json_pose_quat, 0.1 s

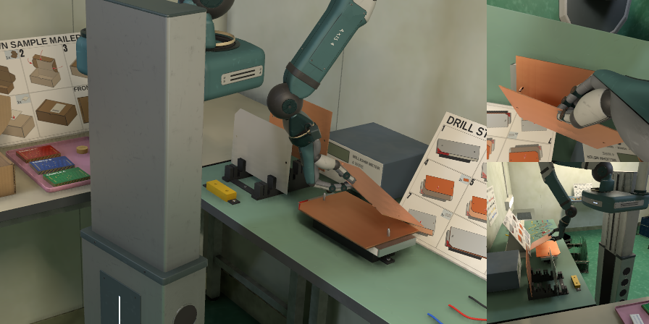R 318 -195 151, 71 -60 -36, -20 31 -93, 0, tips 16 42 124, 22 52 125, 6 54 125. Base. Camera -1028 -1142 849, 67 63 -38, 70 -72 5
{"arm": {"position": [0.318, -0.195, 0.151], "rotation": [0.265, -0.308, 0.765, -0.500], "gripper": 0.000, "thumb": [0.016, 0.042, 0.124], "index": [0.022, 0.052, 0.125], "middle": [0.006, 0.054, 0.125]}, "base": [0.000, 0.000, 0.000]}

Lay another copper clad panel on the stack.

{"arm": {"position": [0.299, -0.195, 0.137], "rotation": [0.291, -0.273, 0.728, -0.557], "thumb": [0.020, 0.071, 0.110], "index": [0.019, 0.035, 0.116], "middle": [0.005, 0.044, 0.120]}}
